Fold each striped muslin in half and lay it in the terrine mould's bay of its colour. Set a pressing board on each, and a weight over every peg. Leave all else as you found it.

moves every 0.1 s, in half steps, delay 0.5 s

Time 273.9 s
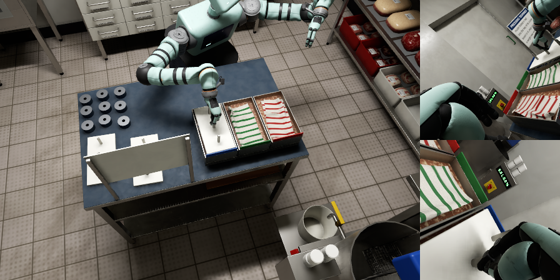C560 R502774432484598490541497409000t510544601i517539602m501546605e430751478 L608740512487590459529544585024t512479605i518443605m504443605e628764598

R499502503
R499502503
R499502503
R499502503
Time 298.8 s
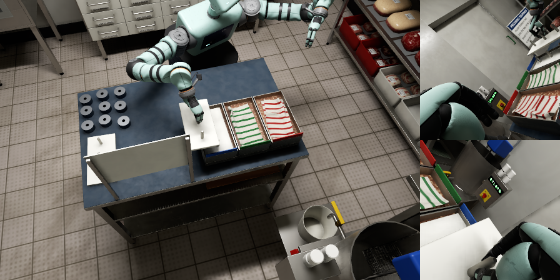C560 R489761425501600497549496413000t513530604i513549605m506537553e420750483 L608740512487590459529543585024t512479605i518443605m504443605e628764598

R564494523
R563494521t500512496i502487495m500501499
R565496520
R563498521499498498500
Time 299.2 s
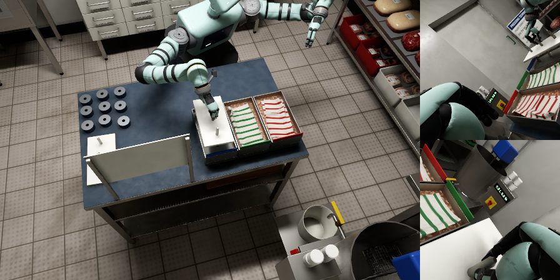C560 R504760430501600497549497413000t513530604i513549605m506537553e430750478 L608740512487590459529543585024t512479605i518443605m504443605e628764598

R560498521
R558500520
R558502520
R557504518
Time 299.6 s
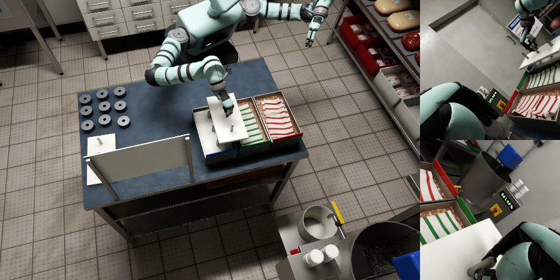C560 R518761434501600497550496413001t513530604i513549605m506537553e441749475 L608740512487590459529543585024t512479605i518443605m504443605e628764598

R557504518
R557504518
R554504517
R554504517
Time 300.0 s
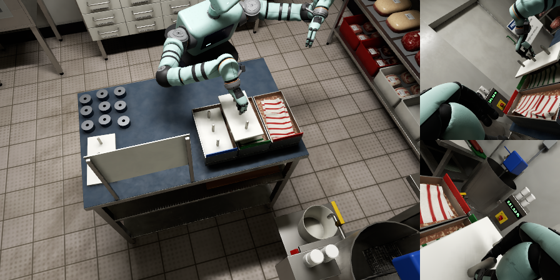C560 R533762438502600496551496414001t512530604i513549605m506538552e453749473 L608740512487590459529543585024t512479605i518443605m504443605e628764598

R554504517
R552506518
R548506516
R543506514
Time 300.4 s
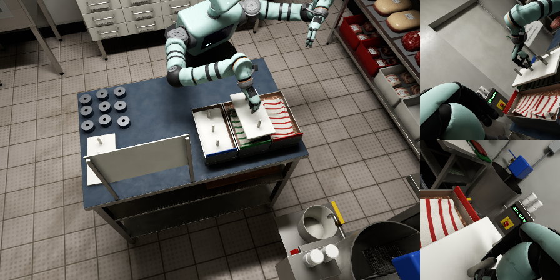C560 R546764441502600496551496414001t512530604i513549605m506538552e464749473 L608740512487590459529543585024t512479605i518443605m504443605e628764598

R539504512
R537504511
R531504510
R523504508
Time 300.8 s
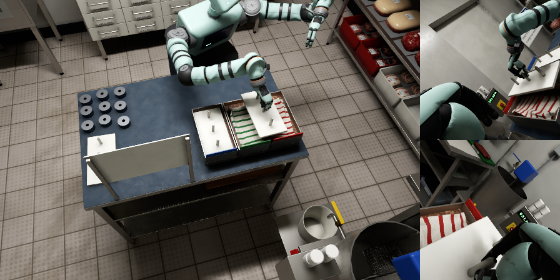C560 R559766444502600496551496414001t512530604i513549605m506538552e476750475 L608740512487590459529544585024t512479605i518443605m504443605e628764598

R516502507
R512500505
R509498504
R505498504
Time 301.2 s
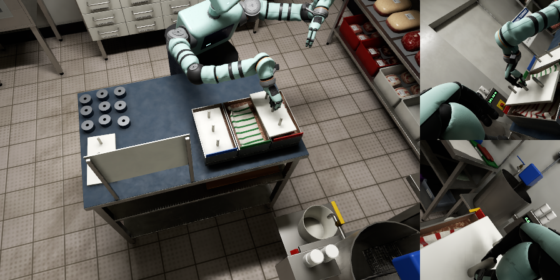C560 R569769447502600496551496414001t512530604i513549605m506538552e485750478 L608740512487590459529544585024t512479605i518443605m504443605e628764598

R500496504
R497494502500500500500t502513495
hold
hold
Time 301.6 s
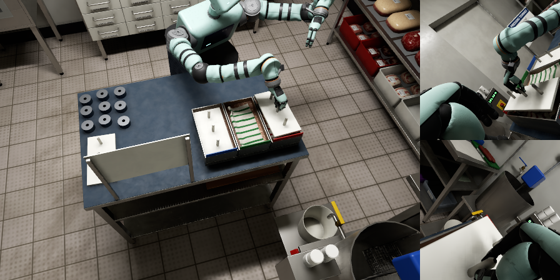C560 R574771448502600496551496414001t512530604i513549605m506538552e490751480 L608740512487590459529544585024t512479605i518443605m504443605e628764598

hold
hold
R495494503
R492494502
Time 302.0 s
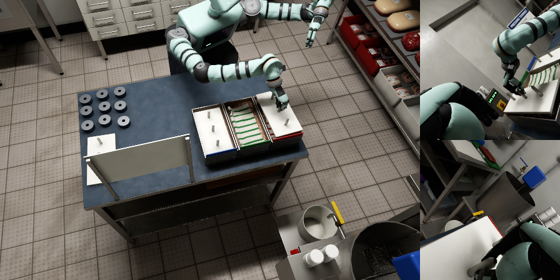C560 R575772448502600496551496414001t512530604i513549605m506538552e491751481 L608740512487590458528544585024t512479605i518443605m504443605e628764598

R491494501
hold
hold
hold
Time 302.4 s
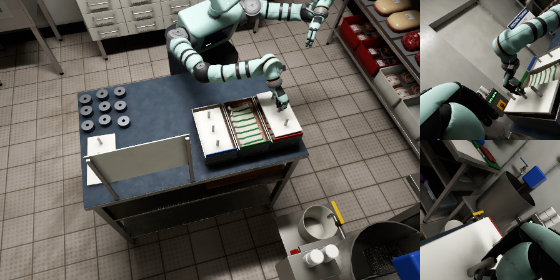C560 R575772448502600496551496414001t513530604i513549605m506538552e491751481 L608740512487590459529544585024t512479605i518443605m504443605e628764598

R498494504
R498496504
R497500502500502500500
R496502500
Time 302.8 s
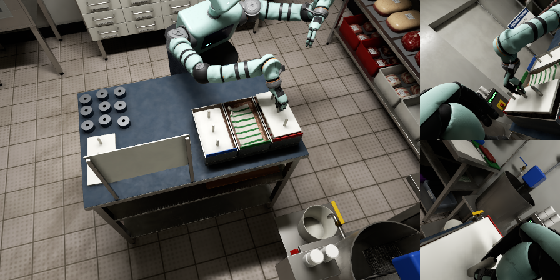C560 R575772448502600496551496414001t513530604i513549605m506538552e491751480 L608740512487590459529544585024t512479605i518443605m504443605e628764598

R496502500
R497502502501502497500
R495502503
R495502503
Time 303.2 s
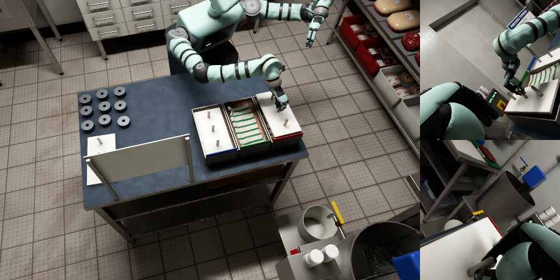C560 R575772448502600496551496414001t513530604i513549605m506538552e491751481 L608740512487590458529544585024t512479605i518443605m504443605e628764598

R497502502
R497504502
R497504502
R497502502
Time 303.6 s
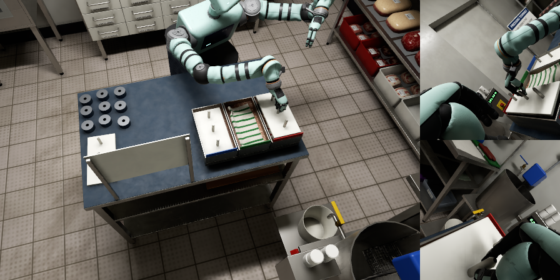C560 R575774448502600496549496413001t513530604i513549605m506538552e490753480 L608740512487590459529544585024t512479605i518443605m504443605e628764598

R495502503
R495502503
R497502502
R497504502
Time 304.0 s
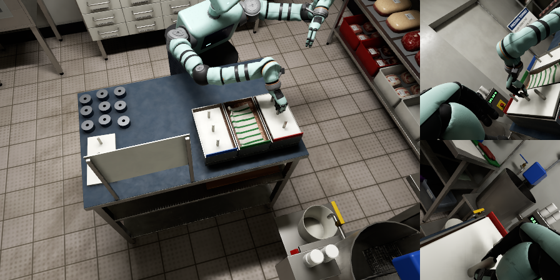C560 R575776448503600497549496413001t513530604i513549605m506538552e490754480 L608740512487590458529544585024t512479605i518443605m504443605e628764598

R497504502
R497502502
R497502502
R497504502
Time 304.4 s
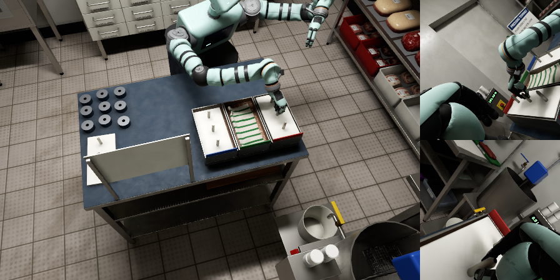C560 R575778448502600497549496413001t513530604i513549605m506538552e490755479 L608740512487590458529544585024t512479605i518443605m504443605e628764598

R497494502
hold
hold
hold
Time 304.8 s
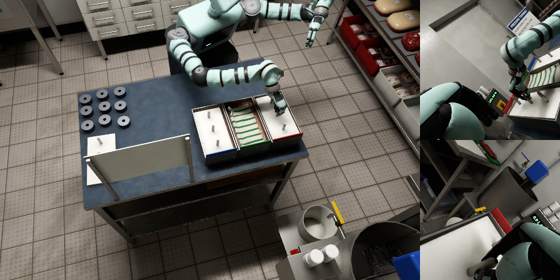C560 R575780448503600496549496413001t513530604i513549605m506538552e489756479 L608740512487590458529544585024t512479605i518443605m504443605e628764598

hold
hold
hold
hold
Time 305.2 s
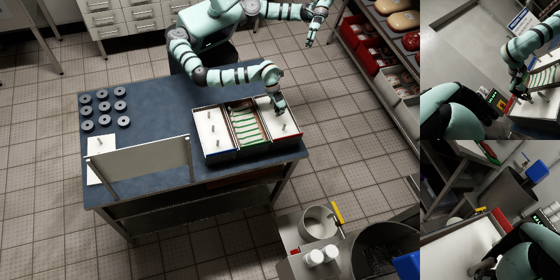C560 R575780447502600497549496413001t513530604i513549605m506538552e489756479 L608740512487590459528544585024t512479605i518443605m504443605e628764598

R497498502t501509497i502490497
Rt500503499i500497499
R495496503t500499500i500501500
Rt500499500i500501500
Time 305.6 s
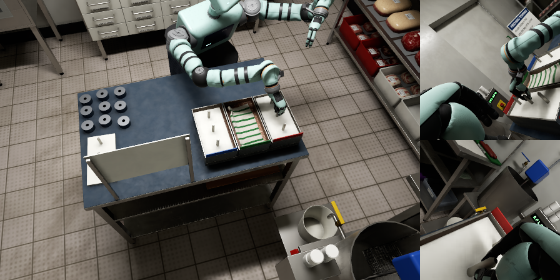C560 R575780448502600497549496413001t513530604i513549605m506538552e489756479 L608740512487590458529544585024t512479605i518443605m504443605e628764598

Rt500498500i500501500
Rt500497500i500502500
Rt500494500i500506500m500500501
Rt500494500m500500502
